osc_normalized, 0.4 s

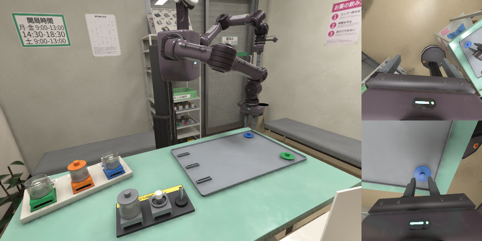R 468 -99 68, 0 0 -100, -85 52 0, 32. L 483 286 376, 0 0 -100, 0 -100 0, 110. Base. Camera 465 -1060 452, -37 86 -35, 93 38 -5

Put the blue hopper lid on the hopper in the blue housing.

[-0.013, 0.012, -0.171, 0.000, 0.000, 0.000, 0.42, 0.000, 0.000, 0.000, 0.000, 0.000, 0.000, -1.00, 0.000, 0.000, 0.000]
